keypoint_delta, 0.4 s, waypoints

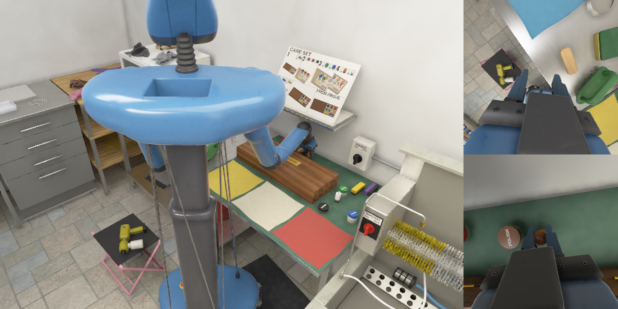R 445 1053 1587, 31 90 31, 70 0 -71, 23. L -328 942 1634, 2 94 35, 100 0 -5, 50. Base. Camera 1949, 0 56 83, 100 0 0

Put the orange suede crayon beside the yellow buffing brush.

R497489483505501496498501502 L500500500 B500500500
